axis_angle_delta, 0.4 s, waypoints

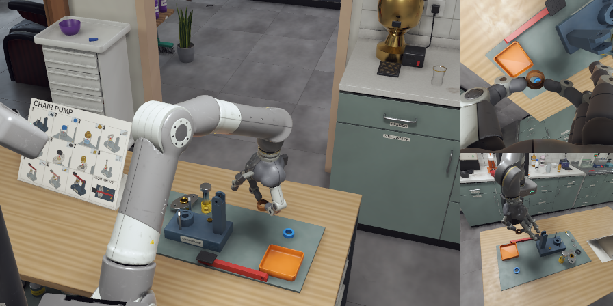R 591 -247 218, 9 7 -99, 76 64 11, 28, tips 0 -28 158, 30 100 174, 0 23 160, -30 106 171. Camera -760 -340 1285, 83 11 -55, 13 -99 -1

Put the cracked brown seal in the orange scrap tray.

position: -2.0 -5.5 -6.1; rotation: 0.10 -0.11 -0.99 8.3; gripper: 1.3; thumb: 0.0 0.3 -0.2; index: 0.0 0.0 0.0; middle: 0.0 -0.6 -0.2; ring: 0.0 0.5 -0.4
